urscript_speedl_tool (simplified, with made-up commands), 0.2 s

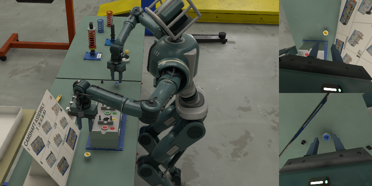R -119 1179 1941, 0 100 0, 84 0 -54, 46. L -224 1038 1289, 0 100 0, -98 0 22, 38. Base. Camera 1229, 1 55 84, 100 -2 0

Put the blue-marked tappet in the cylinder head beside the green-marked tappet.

right: speedl(in_tool([-0.012, 0.012, 0.029, 0.00, 0.00, 0.00]), a=5)
right: rq_move(148)
left: speedl(in_tool([0.000, 0.000, 0.000, 0.00, 0.00, 0.00]), a=5)
left: rq_move(166)
set_base([0.000, 0.000, 0.00])
